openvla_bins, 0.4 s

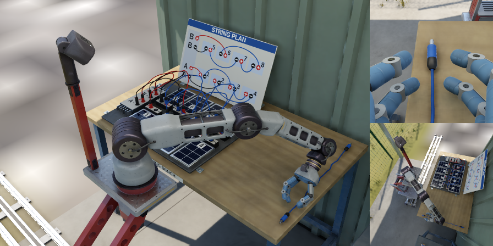R 427 307 1612, -52 84 -15, -74 -35 58, 43, tips 18 -29 147, 18 30 147, -18 23 146, -18 -23 147. Camera 1267, -6 -81 -58

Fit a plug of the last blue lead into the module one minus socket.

111 155 123 128 127 127 87 128 128 128 128 128 128 128 128 128 128 128 128
